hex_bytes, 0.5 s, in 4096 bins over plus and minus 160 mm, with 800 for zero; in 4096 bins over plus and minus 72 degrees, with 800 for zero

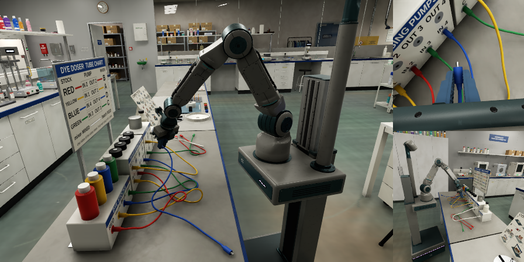R -176 440 990, -32 89 33, 71 0 70, 13. Base. Camera 599, -1 35 94, 100 3 0

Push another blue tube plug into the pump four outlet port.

9D4852A2697580151DFFA800800800
